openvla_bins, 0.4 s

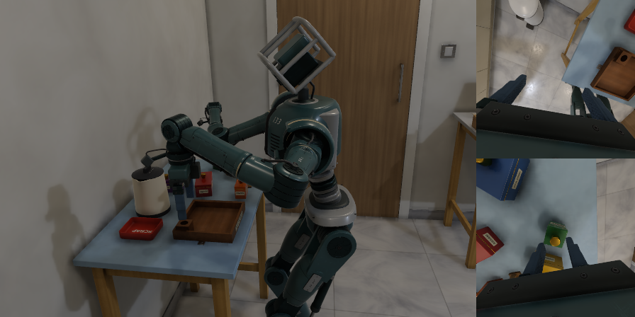R -101 -43 1911, 6 93 36, 20 -37 91, 41. L -137 119 1023, 6 93 36, 5 -36 93, 110. Base. Camera 745, -6 -93 -36

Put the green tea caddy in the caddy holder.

129 145 134 128 128 128 75 128 128 128 128 128 128 255 128 128 128
